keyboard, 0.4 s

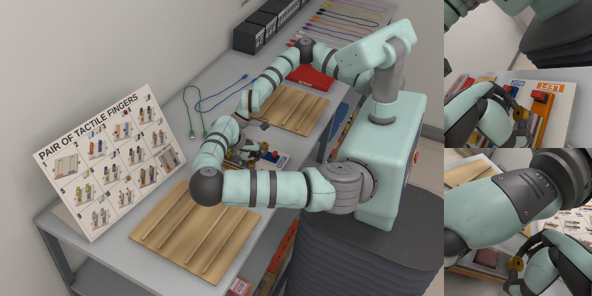R 31 941 985, 0 100 0, -80 0 -60, 10, tips 13 23 91, 15 53 93, 5 37 53. L 105 942 947, 0 100 0, -86 0 -51, 10, tips 14 -24 91, 15 -54 92, 5 -37 53. Base. Camera 1847, 1 68 74, 100 -1 0

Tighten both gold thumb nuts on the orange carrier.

R> q29 z8 thumb 0 -6 0 index -1 7 -1 middle 0 -1 4 L> a3 s2 q30 j1 z6 thumb -1 4 0 index -1 -3 0
